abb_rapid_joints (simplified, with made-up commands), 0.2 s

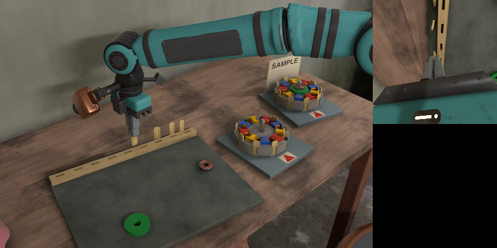R joints 33 24 82 0 75 -61, 756 -443 76, 0 0 -100, -48 88 0, 3. Camera 855 439 710, -22 -79 -57, -96 26 0
MoveAbsJ [32.5,23.7,81.7,0.0,74.6,-61.0], v10, fine, tool0;
g_MoveTo 2.6;

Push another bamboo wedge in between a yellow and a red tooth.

MoveAbsJ [32.9,21.3,80.1,0.1,78.4,-62.7], v200, fine, tool0;
g_MoveTo 0.0;
